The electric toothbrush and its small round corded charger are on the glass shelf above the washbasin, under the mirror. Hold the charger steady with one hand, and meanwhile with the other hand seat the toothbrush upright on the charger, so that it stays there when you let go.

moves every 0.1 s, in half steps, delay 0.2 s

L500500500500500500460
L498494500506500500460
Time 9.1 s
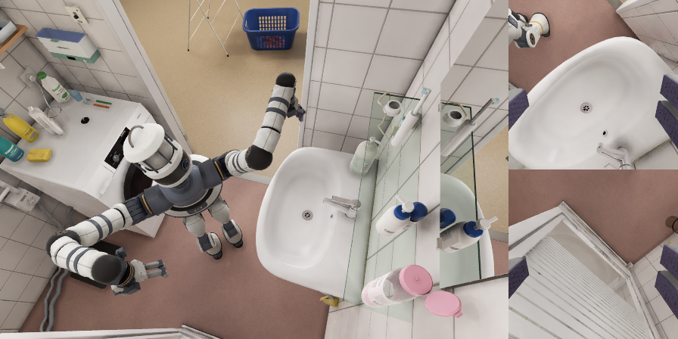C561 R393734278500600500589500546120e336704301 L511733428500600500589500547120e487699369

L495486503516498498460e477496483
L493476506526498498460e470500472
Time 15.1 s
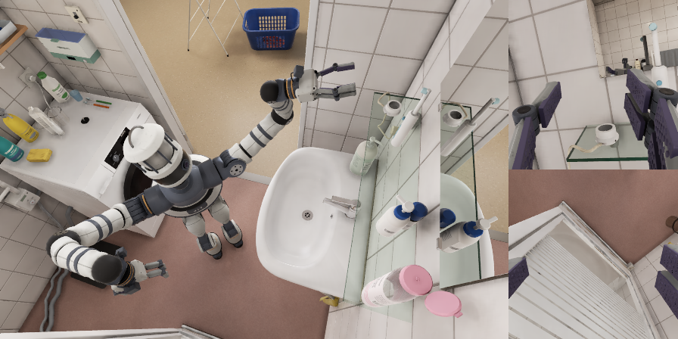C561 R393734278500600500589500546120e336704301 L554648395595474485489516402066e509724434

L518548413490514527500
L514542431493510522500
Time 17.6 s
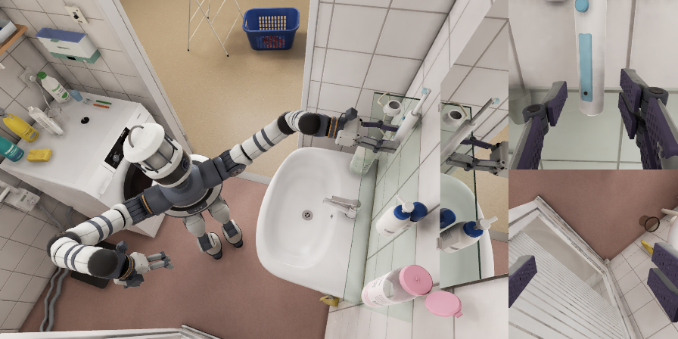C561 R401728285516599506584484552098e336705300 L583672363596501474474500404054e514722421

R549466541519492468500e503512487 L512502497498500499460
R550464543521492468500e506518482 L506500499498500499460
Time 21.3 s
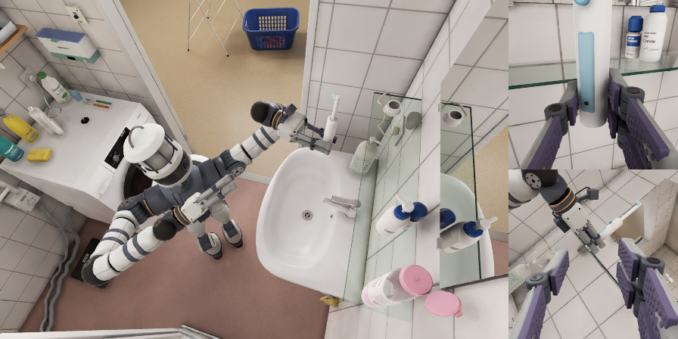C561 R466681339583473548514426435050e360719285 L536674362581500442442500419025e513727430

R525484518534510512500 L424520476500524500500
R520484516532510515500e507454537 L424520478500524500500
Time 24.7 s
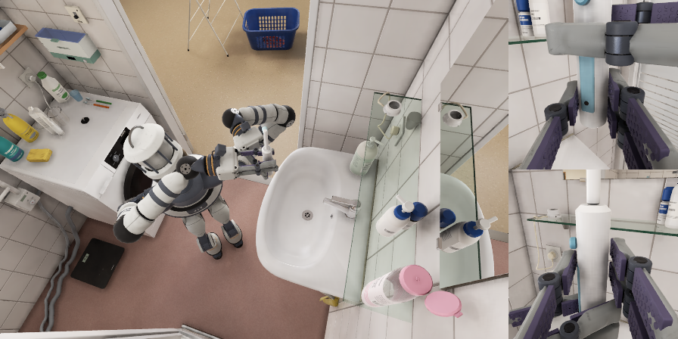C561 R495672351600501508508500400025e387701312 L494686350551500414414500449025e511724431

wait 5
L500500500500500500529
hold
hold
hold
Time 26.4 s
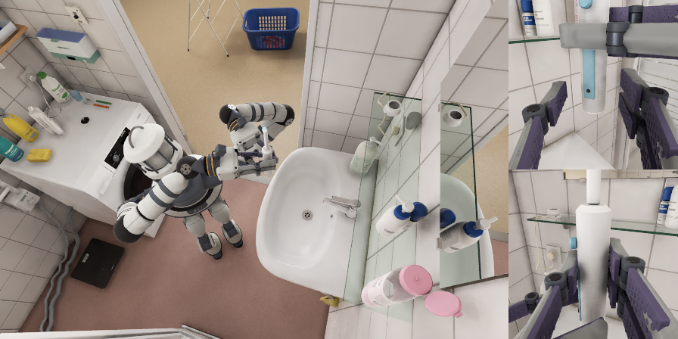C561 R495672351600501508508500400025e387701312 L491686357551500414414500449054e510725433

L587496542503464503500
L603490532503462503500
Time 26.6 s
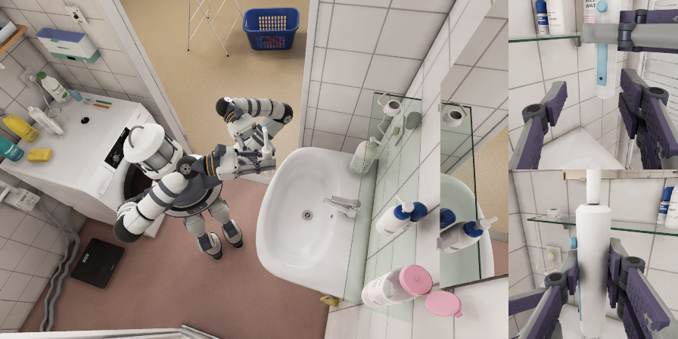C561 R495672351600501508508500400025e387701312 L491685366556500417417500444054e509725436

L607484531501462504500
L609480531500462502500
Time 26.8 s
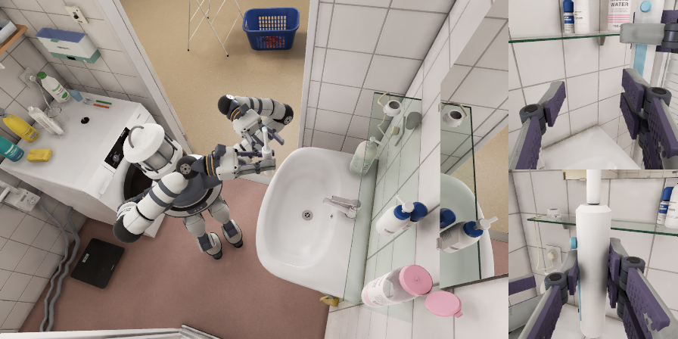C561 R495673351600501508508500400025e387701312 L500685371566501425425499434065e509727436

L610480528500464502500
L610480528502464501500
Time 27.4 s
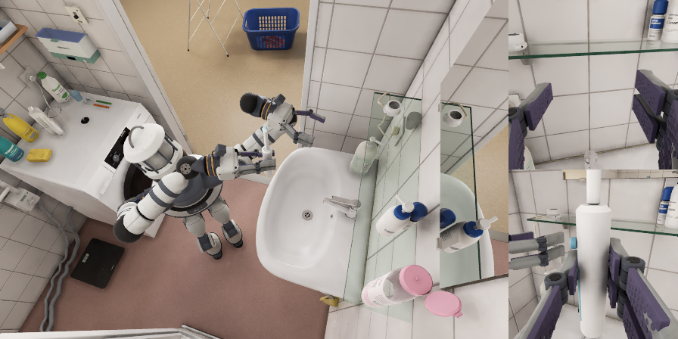C561 R495672351600501508508500400025e387701312 L534679380589506454454499411082e513730433

L606482529500464500500
L604480528502466500500e498482490
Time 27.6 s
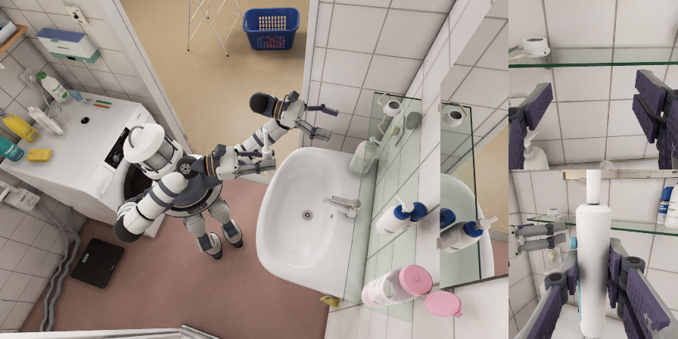C561 R495672351600501508508500400025e387701312 L546677384594507466466499406082e513730431

L597480525502468500500
L580484523501472498500
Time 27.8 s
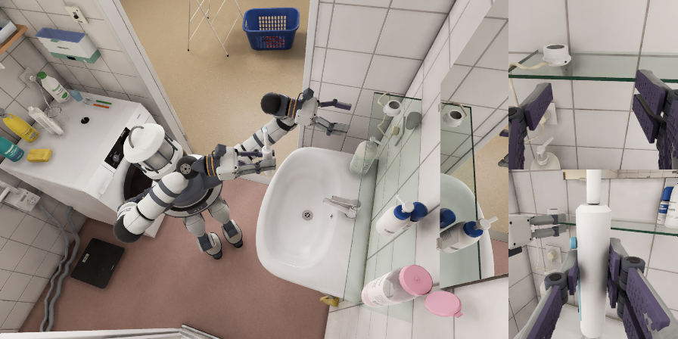C561 R495672351600501508508500400025e387701312 L557675387597508478478499403082e514729430

L560490516501480498500
L540492511501486498500
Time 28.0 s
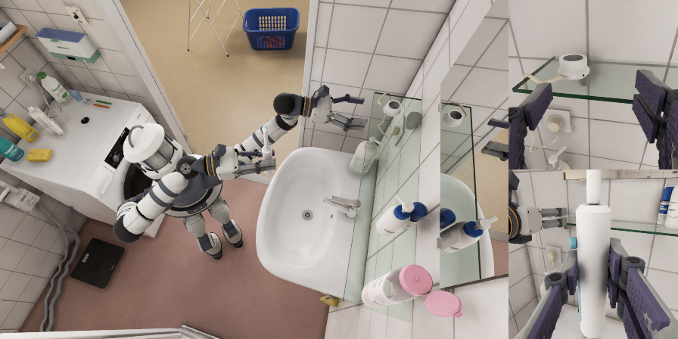C561 R495672351600501508508500400025e387701312 L568673390599509489489499401082e513726429

L522494507500492498500
L509498504500496498500
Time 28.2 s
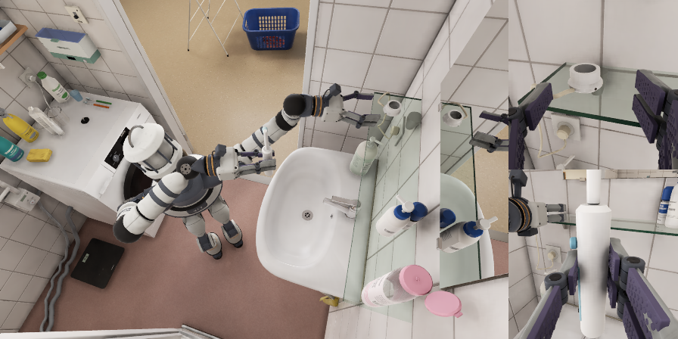C561 R495673350600501508508500400025e387701312 L574671391599510497497500400082e513724427

hold
hold
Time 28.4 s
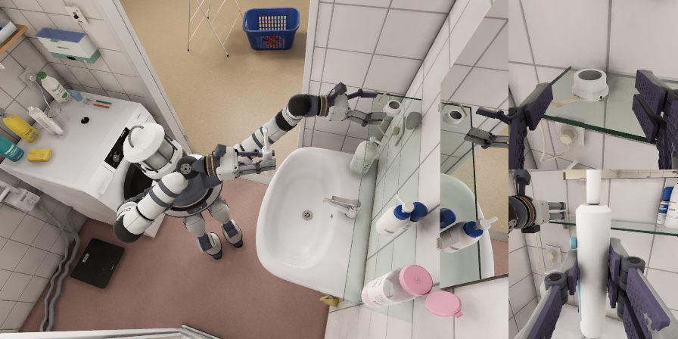C561 R495672351600501508508500400025e387701312 L577671392600509500500500400082e513723426

hold
L533508500500500494490
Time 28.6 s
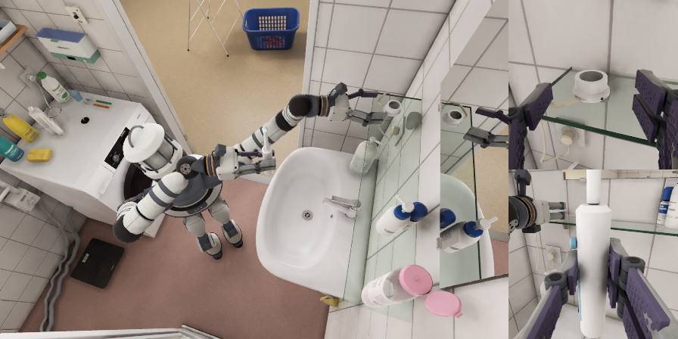C561 R495672351600501508508500400025e387701312 L577671392600509501501500400082e513724426

L564514501501500489500
L570516501500500492500
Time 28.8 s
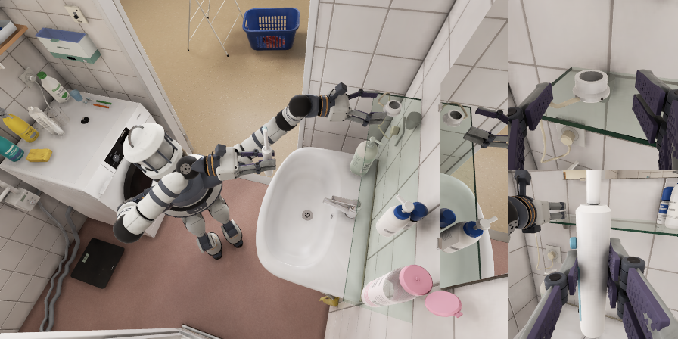C561 R495672351600501508508500400025e387701312 L577671392600509501501500400082e513724426

L554508501
L535502501
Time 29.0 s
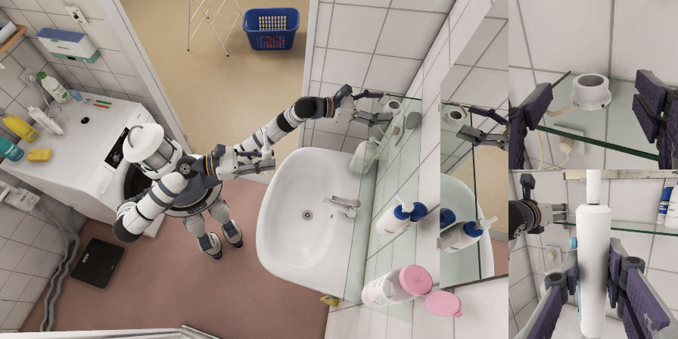C561 R495672351600501508508500400025e387701312 L584672392600505501501500400082e515726426

L523500501
hold
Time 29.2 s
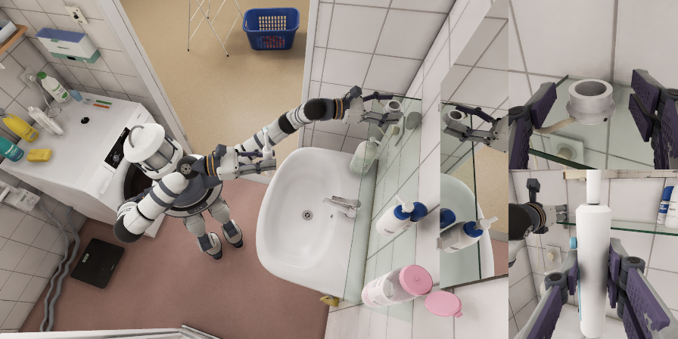C561 R495672351600501508508500400025e387701312 L591673393600504501501500400072e515727425

L504500499
L500500500
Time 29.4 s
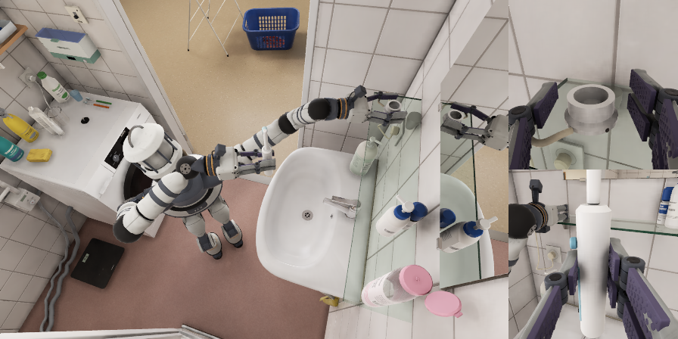C561 R495672351600501508508500400025e387701312 L593673393600504501501500400072e515727425

L500500500500500498460
L500500500500500498460
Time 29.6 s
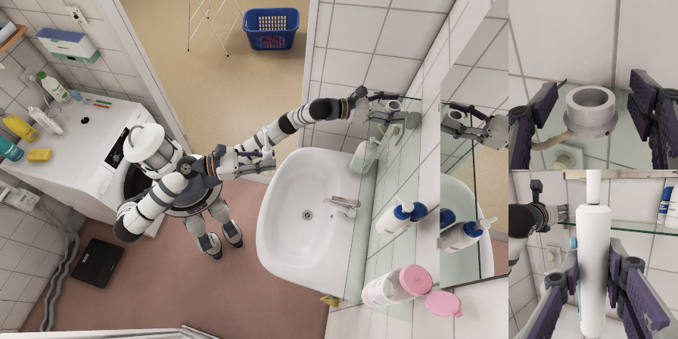C561 R495672351600501508508500400025e387701312 L593673392600504501501500400072e515727425

L500500502500500500460
hold
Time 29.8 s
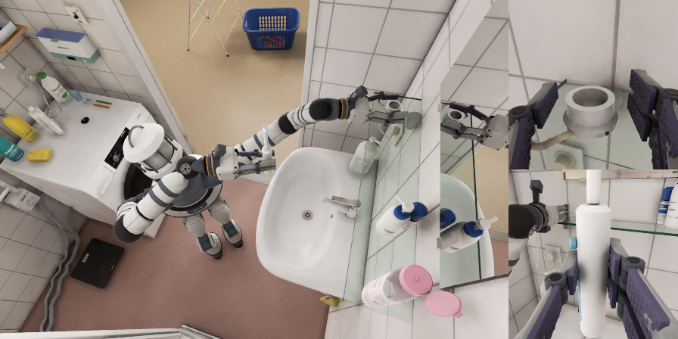C561 R495673351600501508508500400025e387701312 L593674392600503501501500400072e516728425

L500500500500500500460
L500502500500500500490
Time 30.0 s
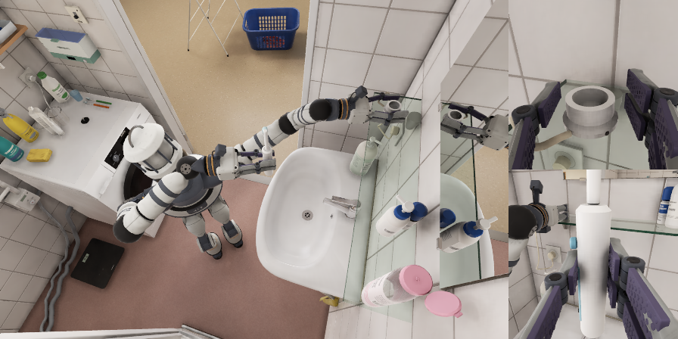C561 R495673351600501508508500400025e387701312 L593673393600503500500500400057e516728425

L502502500500500500490
L502502500500500500490
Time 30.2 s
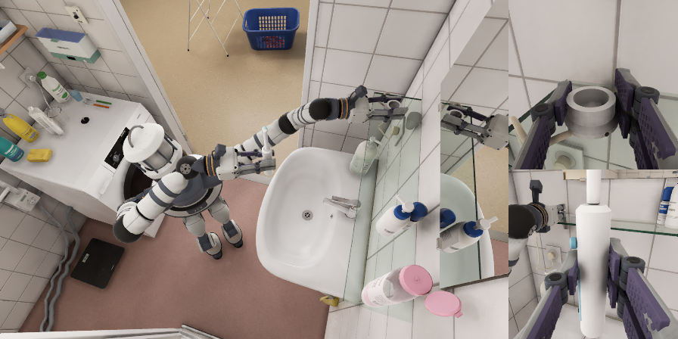C561 R495672351600501508508500400025e387701312 L593673393600503500500500400043e516727425

hold
hold
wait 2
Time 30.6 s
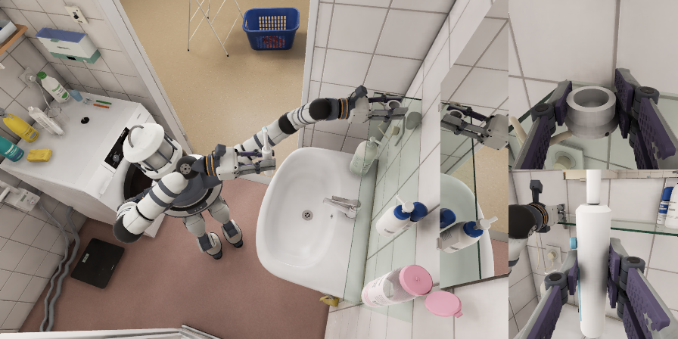C561 R495672351600501508508500400025e387701312 L593673393600503500500500400043e516728425

L484488502500502500500
L464474505500504500500
L437474512500512500500
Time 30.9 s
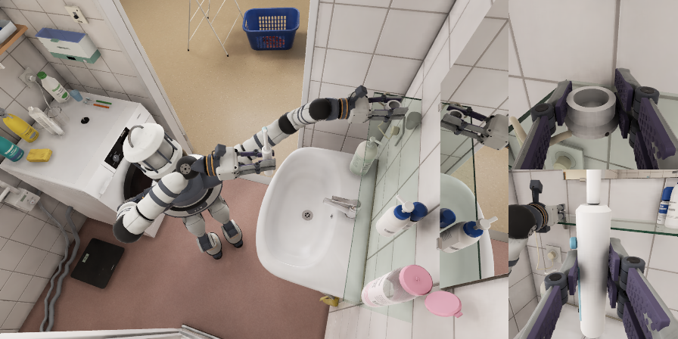C561 R495673351600501508508500400025e387701312 L593673393600503500500500400043e516728425

L418488516500520500500
L411500522500524502500
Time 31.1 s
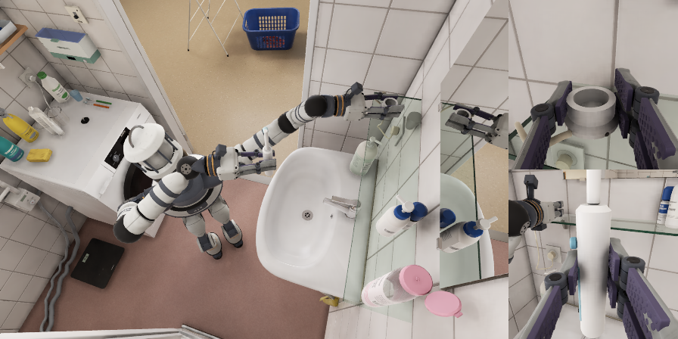C561 R495673351600501508508500400025e387701312 L588670393600503498498500400043e515727425

L411506524500524502500
L409506523500524502500
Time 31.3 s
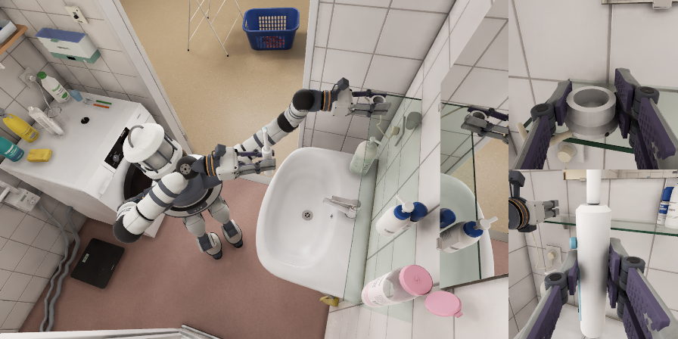C561 R495672351600501508508500400025e387701312 L578670395599502489489500401043e515729428

L408508521500524502500
L409510516501526504500
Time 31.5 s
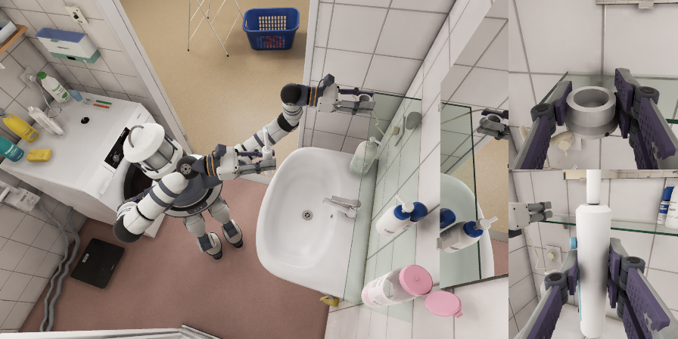C561 R495673351600501508508500400025e387701312 L569670398598502480480500402043e515732431

L411516508501528504500
L419528487500530502500
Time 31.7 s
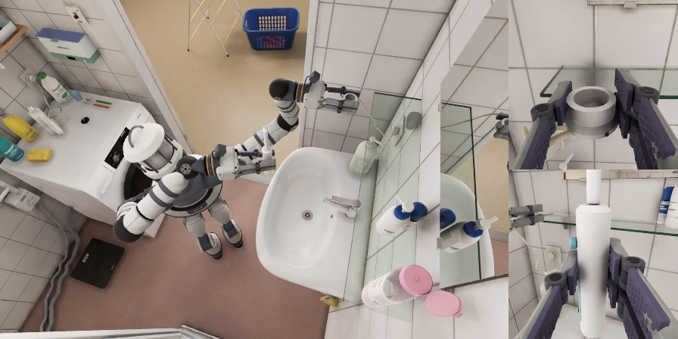C561 R495672351600501508508500400025e387701312 L559671400596502472472500404043e515734433

L429542464500530502500
L449552443502530501500
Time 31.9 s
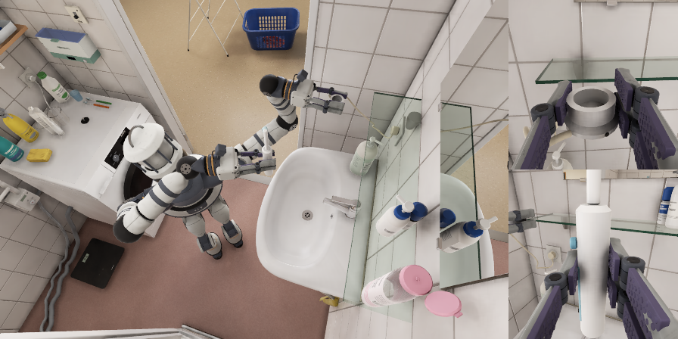C561 R495672351600501508508500400025e387701312 L549673400592502462462500408043e514735434

L462554431502528501500
L469556425501528504500
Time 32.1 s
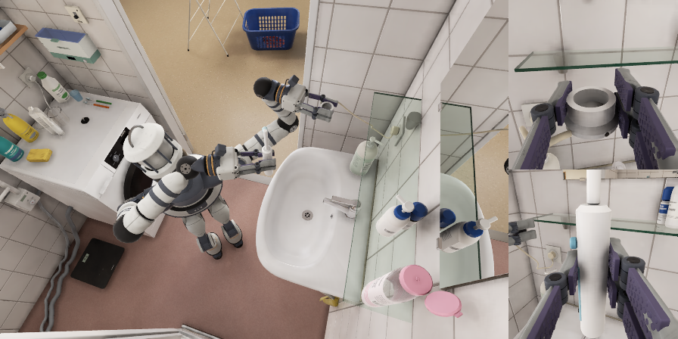C561 R495673351600501508508500400025e387701312 L542678396588502453453500412043e515739435

L470558427501528504500
L470558427502528501500
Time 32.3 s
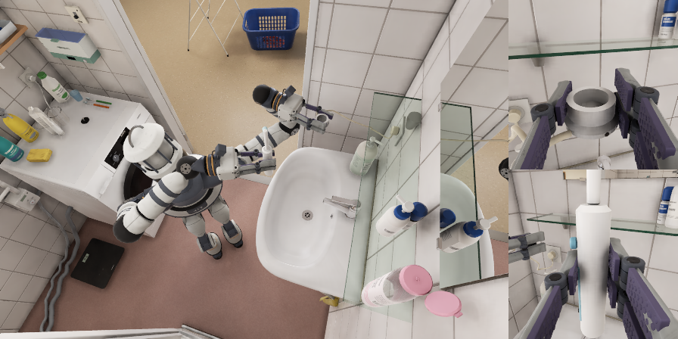C561 R495673351600501508508500400025e387701312 L539684388583502444444500417043e516743434

R502500500 L471558427502528500500
R513504501501498498500 L471558425500528502500
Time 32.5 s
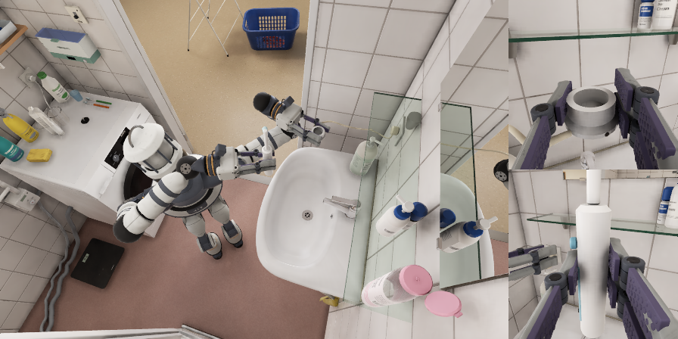C561 R495672351600501508508500400025e387701312 L536690381577502437437500423043e518748433

R527510501501498496500 L469558425500526502500
R540514502500500494500 L469558425500526502500
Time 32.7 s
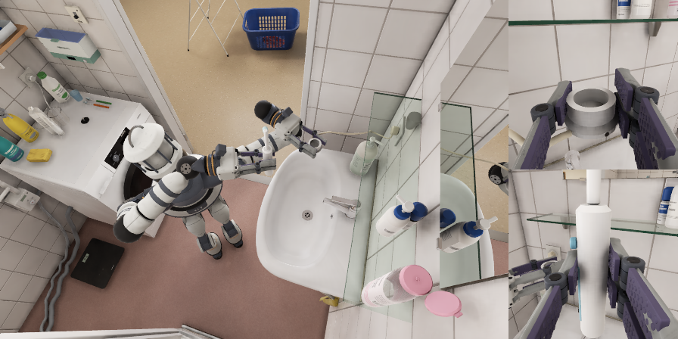C561 R496672351600501508508500400025e387701312 L533697373571502430430500429043e519753432

R548516502500500492500 L470556429500528500500e504552483
R552518503502500491500 L472548439500524500500e504546483
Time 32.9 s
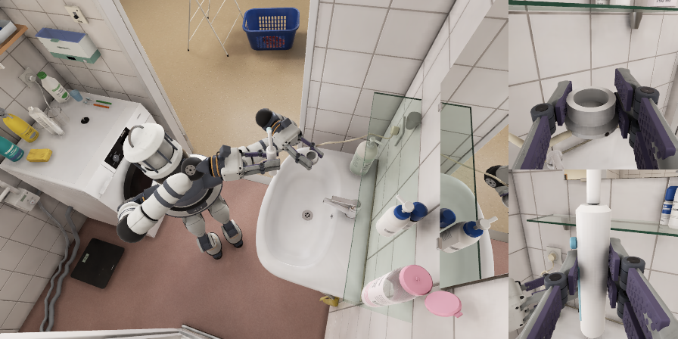C561 R499674351600500509509500400025e389702313 L529703365565503424424500435043e520758431

R552518503502500491500 L478538452500520500500
R550518504500500492500 L485528467500514502500
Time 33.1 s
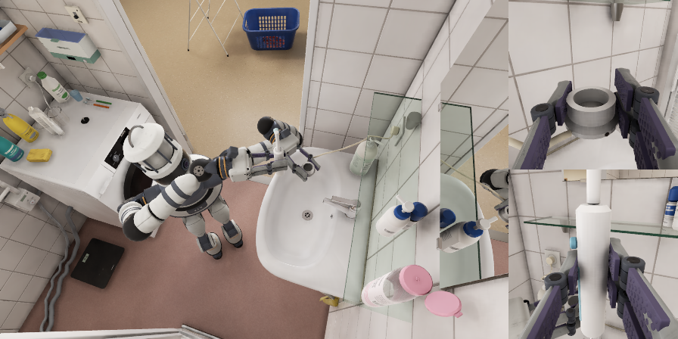C561 R505676351600497509509500400025e393703314 L526708358557502418418500443043e520763429

R550518504500500492500 L488518478500510500500
R548522502502500491500 L493508487
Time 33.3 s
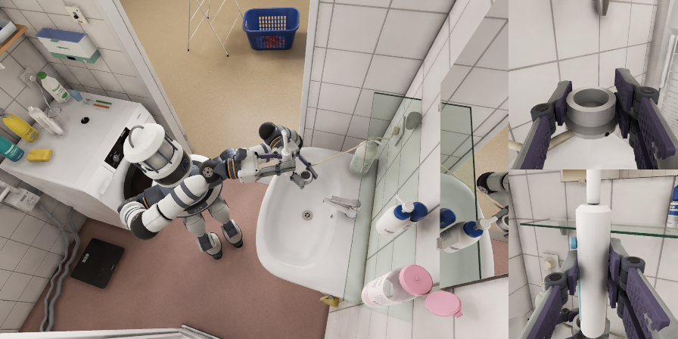C561 R510678352599494509509500400025e397706316 L525712353552503415415500448043e520767428

R544526501
R529528501501502496500 L500500498
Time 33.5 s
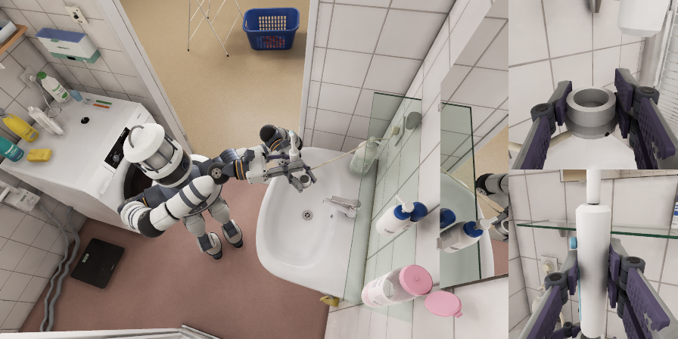C561 R516680352599491509509500400025e401708318 L524714352550502413413500450043e520769427

R513528501
R504526501
